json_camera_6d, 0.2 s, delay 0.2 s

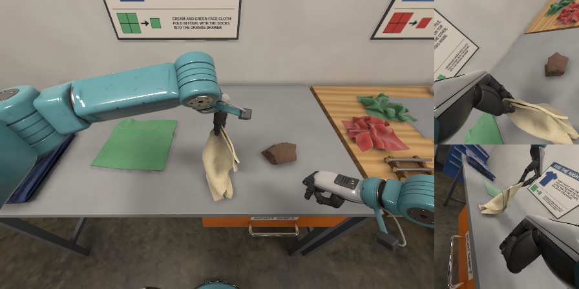R 252 142 508, -15 54 83, -70 -65 30, 0, tips 21 44 80, 17 47 124, 6 44 74. L 6 -45 510, 0 67 74, -23 72 -65, 0, tips 12 -36 126, 21 -49 125, 4 -52 126. Base. Head 0 49. Camera 1398, 0 -66 -75
{"right": {"position": [0.252, 0.142, 0.508], "rotation": [-0.702, 0.533, -0.472, -0.696, -0.653, 0.298], "gripper": 0.000, "thumb": [0.021, 0.044, 0.080], "index": [0.017, 0.047, 0.124], "middle": [0.006, 0.044, 0.074]}, "left": {"position": [0.006, -0.045, 0.510], "rotation": [0.973, 0.173, -0.154, -0.232, 0.724, -0.650], "gripper": 0.000, "thumb": [0.012, -0.036, 0.126], "index": [0.021, -0.049, 0.125], "middle": [0.004, -0.052, 0.126]}, "base": [0.000, 0.000, 0.000], "head": [0.001, 0.850]}

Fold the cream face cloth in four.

{"right": {"position": [0.252, 0.142, 0.508], "rotation": [-0.702, 0.533, -0.472, -0.696, -0.653, 0.298], "gripper": 0.000, "thumb": [0.021, 0.044, 0.080], "index": [0.018, 0.048, 0.124], "middle": [0.006, 0.044, 0.075]}, "left": {"position": [-0.005, -0.047, 0.555], "rotation": [0.977, 0.162, -0.140, -0.214, 0.686, -0.695], "gripper": 0.000, "thumb": [0.021, -0.081, 0.102], "index": [0.018, -0.023, 0.110], "middle": [0.005, -0.036, 0.118]}, "base": [0.000, 0.000, 0.000], "head": [0.002, 0.850]}
